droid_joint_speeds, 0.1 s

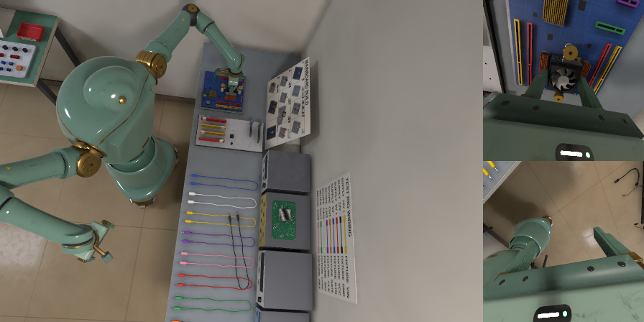R joints 38 143 -29 124 158 -84 25, 300 -457 276, 0 0 -100, 0 -100 0, 110. L joints 32 93 -30 113 117 -94 -110, 397 479 76, 0 0 -100, -35 94 0, 58. Torso joints 232. Base. Camera 630 -348 1371, -1 34 -94, 90 41 14

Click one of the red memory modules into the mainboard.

[0.00, 0.00, 0.00, 0.00, 0.00, 0.00, 0.00, 0.00, 0.06, 0.09, 0.11, 0.03, 0.21, -0.17, 0.06, 0.47, 0.000, 0.000, 0.000, 0.00]
